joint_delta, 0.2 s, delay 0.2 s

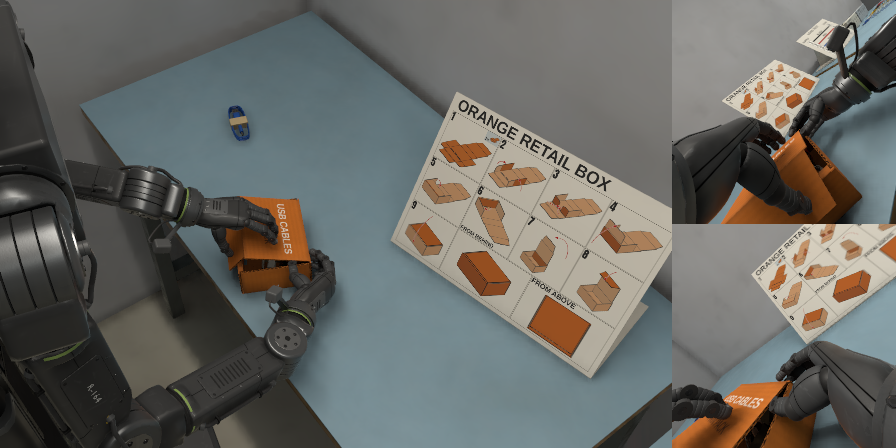R joints -4 9 -22 80 108 -29 -21, 439 14 859, 6 98 -17, 100 -7 -5, 22, tips 14 22 105, 18 56 105, 4 57 106, -11 57 102, -23 58 92. L joints -19 24 -36 123 -23 -41 35, 361 61 883, 35 -12 -93, -87 31 -37, 70, tips 12 3 105, 17 -80 105, 3 -80 105, -11 -81 102, -23 -81 90. Torso joints 840. Base. Camera 161 -747 1878, 27 60 -75, 91 -41 0

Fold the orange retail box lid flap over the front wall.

R500491509486509489478485t483502497i500500500m499497499r501499500l500500500 L540505485519549425484497t501497500i500500500m500500500r500500500l500500500 B500500500
